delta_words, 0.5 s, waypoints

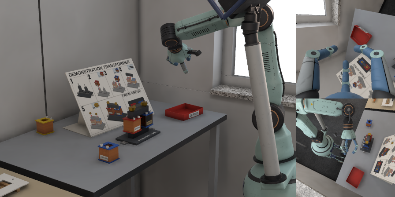R 152 425 2033, 27 62 74, -67 67 -32, 48, tips 0 -32 147, 28 16 147, -28 16 147. Base. Camera 717, 0 28 96, 100 1 0

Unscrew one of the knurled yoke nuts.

R left 31 down 8 near 21 tipnear 4 cw 24 tipleft 22 open 1t500500500i500500500m500500500 B500500500
